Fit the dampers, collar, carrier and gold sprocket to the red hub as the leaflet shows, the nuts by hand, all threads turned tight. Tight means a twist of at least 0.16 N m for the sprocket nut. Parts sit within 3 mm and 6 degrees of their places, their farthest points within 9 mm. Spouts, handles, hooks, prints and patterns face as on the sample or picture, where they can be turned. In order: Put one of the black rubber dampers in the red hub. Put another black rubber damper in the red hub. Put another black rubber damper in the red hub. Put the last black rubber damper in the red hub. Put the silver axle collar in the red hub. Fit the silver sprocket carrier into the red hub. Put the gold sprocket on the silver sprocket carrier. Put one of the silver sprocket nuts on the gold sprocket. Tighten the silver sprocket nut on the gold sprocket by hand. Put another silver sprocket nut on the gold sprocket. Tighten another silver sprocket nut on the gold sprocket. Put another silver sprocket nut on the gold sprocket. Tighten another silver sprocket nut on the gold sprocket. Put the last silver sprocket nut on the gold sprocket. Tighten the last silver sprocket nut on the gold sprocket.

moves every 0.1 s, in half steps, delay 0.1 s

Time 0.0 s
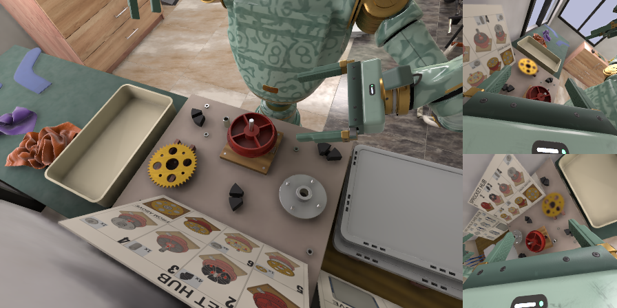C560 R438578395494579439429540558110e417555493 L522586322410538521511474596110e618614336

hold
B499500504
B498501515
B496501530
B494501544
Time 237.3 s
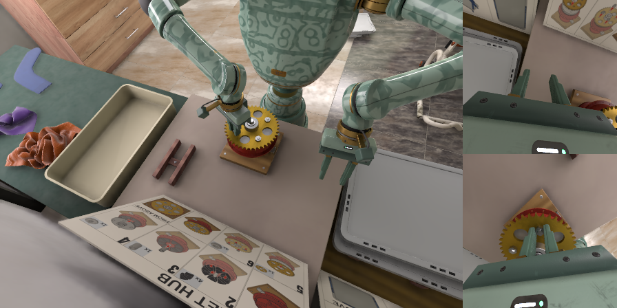C560 R487655359499600500458500591017e443578412 L551644308485590460406500534040e626583352

R500500500500612498500
R500500500500596500500
R500500500500574500500
R500500500500544500500
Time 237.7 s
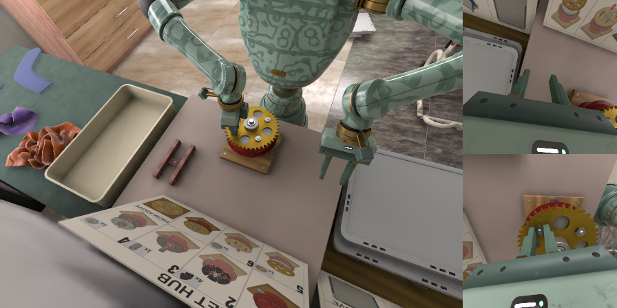C560 R487655359500600500538500593017e442580412 L551644308485590460406500534040e626583352

hold
hold
hold
R500500500500472500510
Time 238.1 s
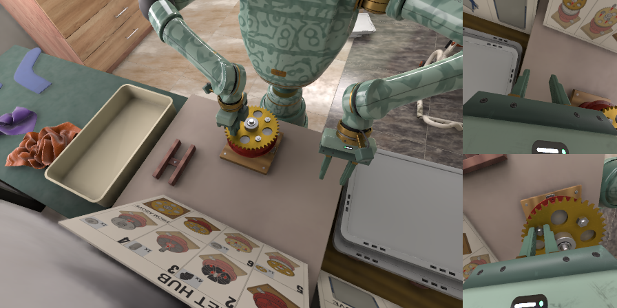C560 R487655359500600500544500590017e442580412 L551644308485590460406500534040e626583352

R500500500500440500509
R502498500500414500500
R502498500498398500500
R500498502500390500500
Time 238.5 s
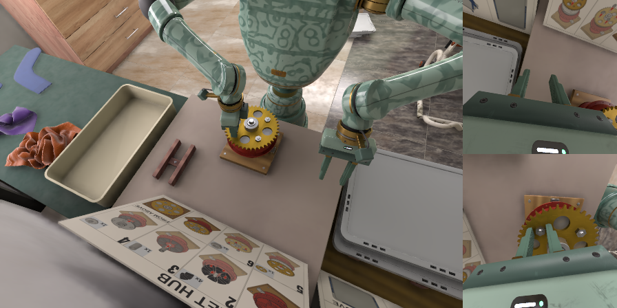C560 R487655359500600500486500599026e442579412 L551644308485590460406500534040e626583352

R500498502500390500500
R500498500498388500500
R500498502500390502500
R500498502500390502500
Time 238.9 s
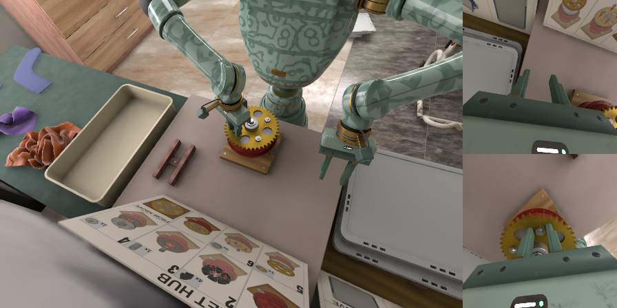C560 R486655359500600500424500565026e443577412 L551644308485590460406500534040e626583352

R502498500500390500500
R500500500500388500500
R500500502498388500500
R500498502498388500500
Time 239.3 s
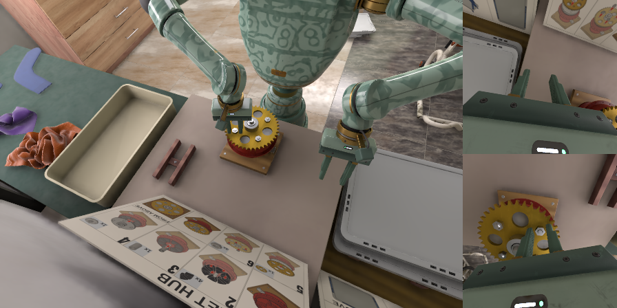C560 R487655359500600500403500477026e444575412 L551644308485590460406500534040e626583352

R500498502500388500500
R500500500500388500500
R500500500500388502500
R500498500500388502500
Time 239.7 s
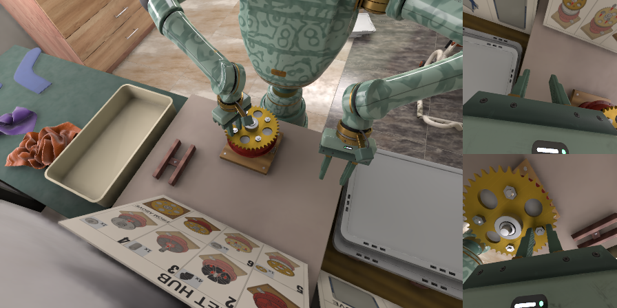C560 R486655359500600500451500413026e444574412 L551644308485590460406500534040e626583352

R500498502500388500500
R500498502500388500500
R500500502500390500500
R500500500500406500500
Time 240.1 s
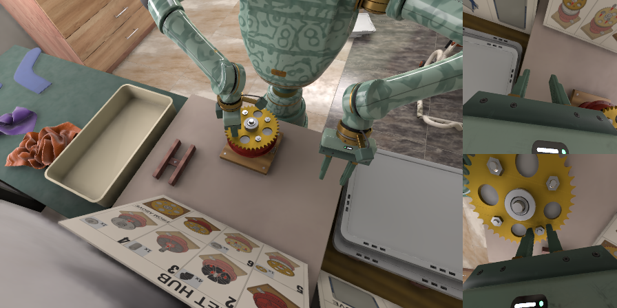C560 R486654359500600500522500402026e445573412 L551644308485590460406500534040e626583352

R500500500500432500475
R502498502500488500500
R502498502500542500500
R502500502500582500500
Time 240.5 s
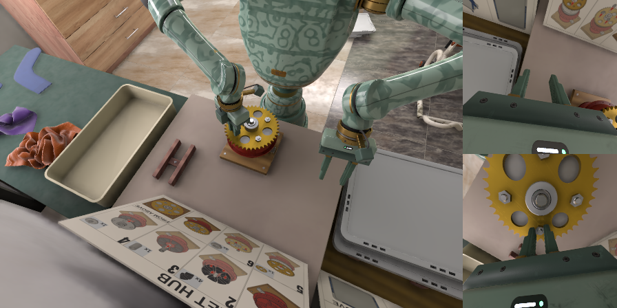C560 R486654359500600500550500413017e445573412 L551644308485590460406500534040e626583352

R502500500500602500500e502500498
R502500500500612498500
R502500500500612498500
R502500500500612500500
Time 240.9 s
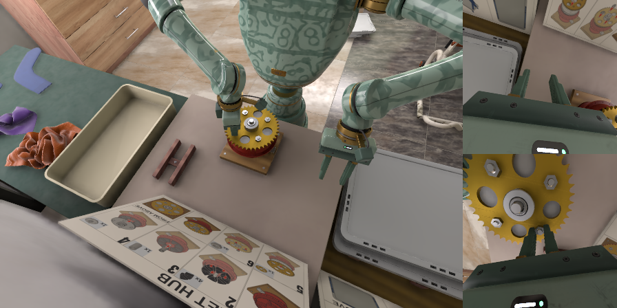C560 R486655359500600500477500403017e445573412 L551644308485590460406500534040e626582352

R502500500500612500500
R502500498500612498500
R500500498500610498500
R500500498500610500500
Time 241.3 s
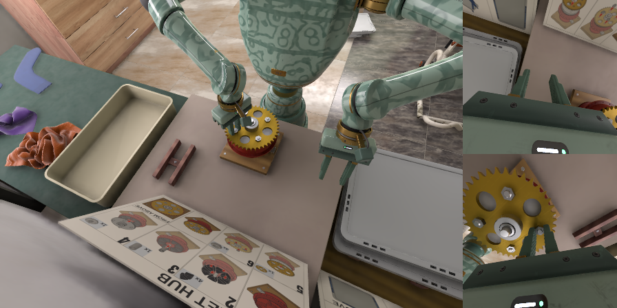C560 R486655359500600500408500461017e444575412 L551644308485590460406500534040e626582352

R500500498498612500500
R500500498498610500500
R500500498500610500500
R500500498500612500500
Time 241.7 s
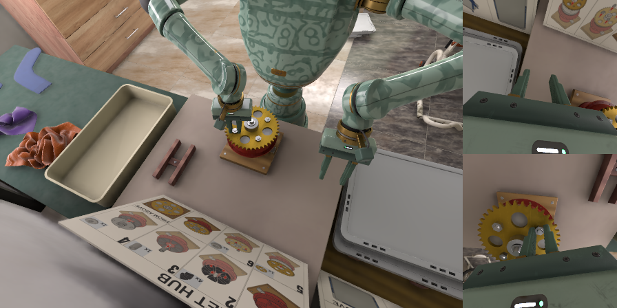C560 R487655359500600500409500542017e443576412 L551644308485590460406500534040e626582352

R500500498500614500500e498504502
R500500498500612500500
R498500498500612500500
R498500500500610500500
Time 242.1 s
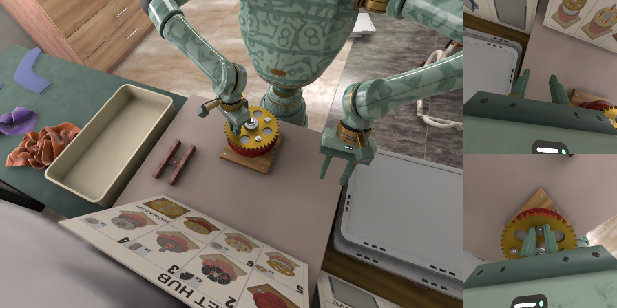C560 R487655359500600500461499592017e443578412 L551644308485590460406500534040e626582352

R498500500500608500500
R498500500498594500500
R500500500498568500510
R500500500500512500509
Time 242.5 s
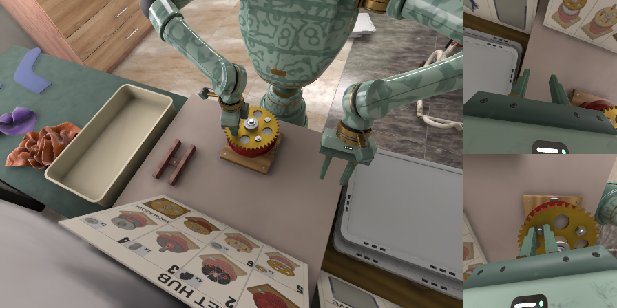C560 R487655359500600500537500593027e442580412 L551644308485590460406500534040e626582352

R500500500500456500500
R500498500500414500500
R500498502500394500500
R500498502500386500500
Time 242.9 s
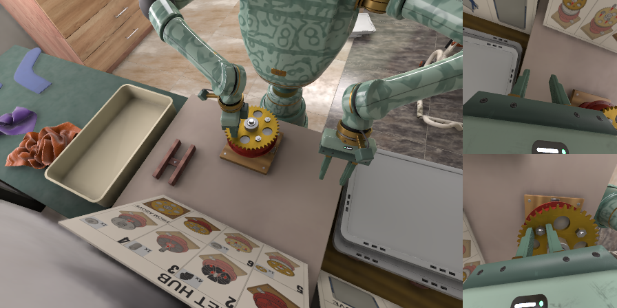C560 R487655359500600500495500600026e443578412 L551644308485590460406500534040e626582352

R500498502498386500500
R500498500498384500500
R500498502500384500500
R502498500500384502500
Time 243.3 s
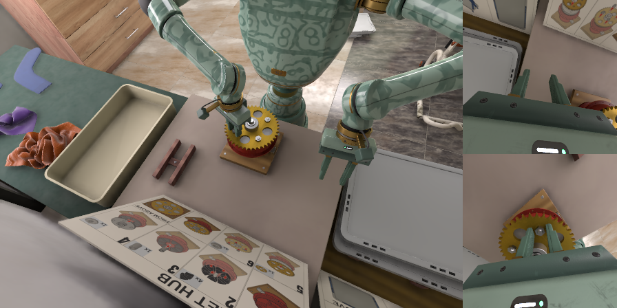C560 R486655359500600500421500562026e443576412 L551644308485590460406500534040e626582352

R502498500498382502500
R500498502500386500500
R498498502500386500500
R500500500500384500500
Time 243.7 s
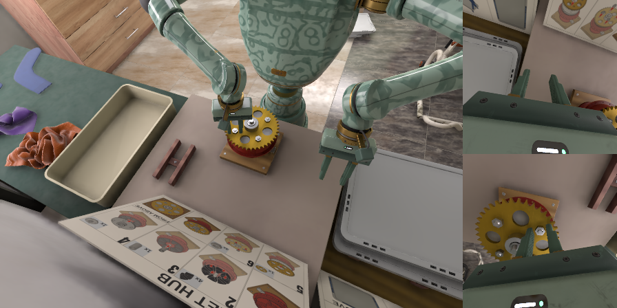C560 R486654359500600500402500480026e444575412 L551644308485590460406500534040e626582352

R502500500500384500500
R500498502500384500500
R500498502500384500500
R500500502498384500500
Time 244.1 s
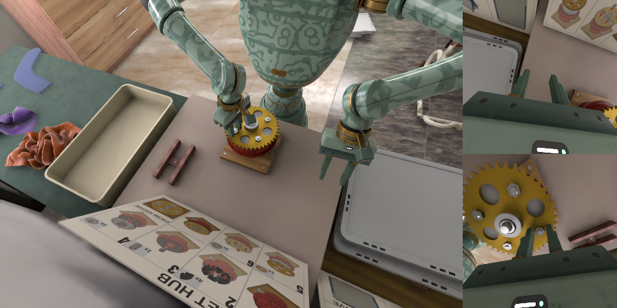C560 R486654359500600500462500408026e445573412 L551644308485590460406500534040e626582352

R500500500498384500500
R500498500500384502500
R500498500500388502500
R500500502500402500500
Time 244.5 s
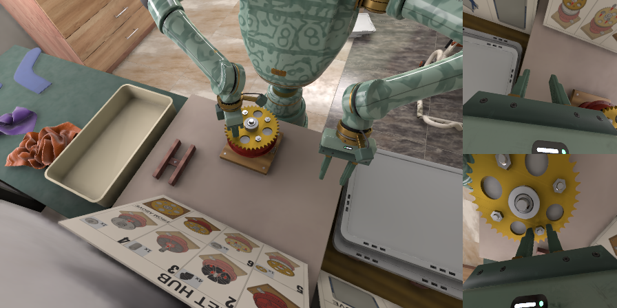C560 R486654359500600500536500407026e445572411 L551644308485590460406500534040e626582352

R500500502500426500500
R500498502500458500500
hold
hold
